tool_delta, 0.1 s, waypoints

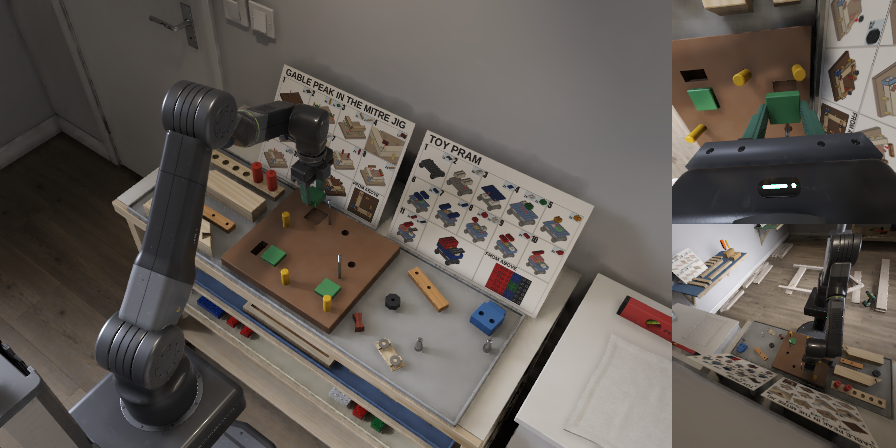R -56 1104 1063, 0 100 -1, 60 1 80, 45. Base. Camera 1226, 0 75 66, 100 0 0

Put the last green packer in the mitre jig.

R500500540500501508490 B500500500
